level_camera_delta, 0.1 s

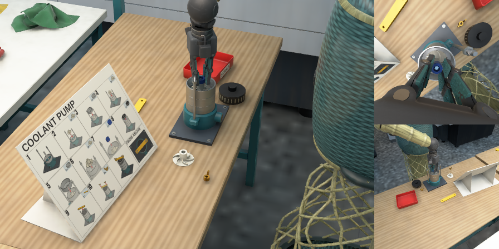R 47 952 1481, 0 100 1, 98 0 21, 21. Camera 1131, 0 61 79, 100 0 0

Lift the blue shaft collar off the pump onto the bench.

R500494499500500500479
